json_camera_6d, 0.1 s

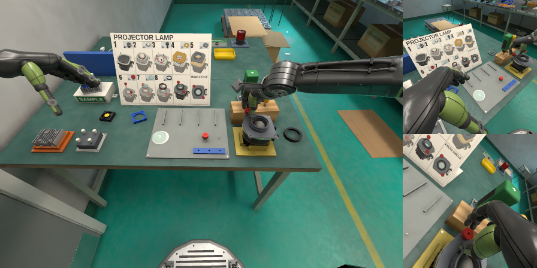R 169 -87 630, 0 63 78, -9 -77 63, 31, tips 15 24 125, 24 69 126, 6 70 126, -10 41 66, -21 39 59. L -298 -94 419, 54 67 50, -35 72 -60, 96, tips 15 12 123, 21 -106 124, 4 -106 125, -13 -107 122, -28 -104 102. Base. Head -1 51. Camera 554, 0 -63 -78
{"right": {"position": [0.169, -0.087, 0.630], "rotation": [-0.996, 0.072, -0.056, -0.092, -0.774, 0.627], "gripper": 0.031, "thumb": [0.015, 0.024, 0.125], "index": [0.024, 0.069, 0.126], "middle": [0.006, 0.070, 0.126], "ring": [-0.010, 0.041, 0.066], "little": [-0.021, 0.039, 0.059]}, "left": {"position": [-0.298, -0.094, 0.419], "rotation": [0.768, -0.146, -0.623, -0.347, 0.723, -0.597], "gripper": 0.096, "thumb": [0.015, 0.012, 0.123], "index": [0.021, -0.106, 0.124], "middle": [0.004, -0.106, 0.125], "ring": [-0.013, -0.107, 0.122], "little": [-0.028, -0.104, 0.102]}, "base": [0.000, 0.000, 0.000], "head": [-0.015, 0.887]}

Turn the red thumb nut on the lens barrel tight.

{"right": {"position": [0.171, -0.087, 0.631], "rotation": [-0.996, 0.064, -0.056, -0.085, -0.774, 0.628], "gripper": 0.020, "thumb": [0.015, 0.030, 0.125], "index": [0.024, 0.063, 0.126], "middle": [0.006, 0.064, 0.126], "ring": [-0.010, 0.041, 0.066], "little": [-0.021, 0.039, 0.060]}, "left": {"position": [-0.298, -0.094, 0.419], "rotation": [0.768, -0.146, -0.623, -0.347, 0.723, -0.597], "gripper": 0.096, "thumb": [0.015, 0.012, 0.123], "index": [0.021, -0.106, 0.124], "middle": [0.004, -0.106, 0.125], "ring": [-0.013, -0.107, 0.122], "little": [-0.028, -0.104, 0.102]}, "base": [0.000, 0.000, 0.000], "head": [-0.016, 0.887]}
